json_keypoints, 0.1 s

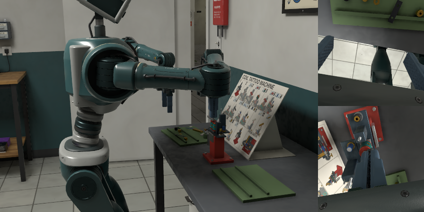R 423 -66 1022, 0 0 -100, -100 -1 0, 2. L 314 252 990, -1 0 -100, -1 -100 0, 110. Base. Camera -25 -1442 1379, 17 96 -22, 98 -18 -3
{"right": {"points": [423.0, -65.5, 1142.4, 434.4, -66.0, 1022.4, 412.4, -66.2, 1022.4]}, "left": {"points": [314.9, 252.0, 1109.7, 313.4, 186.8, 989.9, 314.6, 316.8, 989.6]}, "base": [0.0, 0.0, 0.000]}

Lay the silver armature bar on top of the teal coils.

{"right": {"points": [428.0, -65.8, 1142.4, 438.6, -66.4, 1022.4, 418.2, -66.4, 1022.4]}, "left": {"points": [314.9, 251.7, 1109.8, 313.4, 186.5, 990.0, 314.6, 316.5, 989.7]}}
